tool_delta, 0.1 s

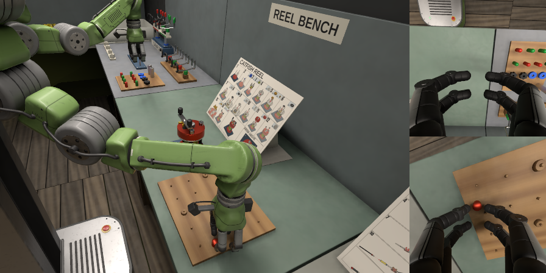R 77 553 351, 0 100 0, -17 0 99, 24, tips 19 -20 147, 18 20 146, -18 20 147, -18 -20 147. L -296 383 1139, 0 100 0, -43 0 90, 22, tips 18 19 130, 18 -19 131, -18 -19 131, -18 19 131. Base. Camera 588, 3 57 82, 100 -6 0

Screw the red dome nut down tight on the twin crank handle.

R500499508500500500501t500500500i500500500m500500500r500500500 L500500500500500500499t500500500i500500500m500500500r500500500 B500500500
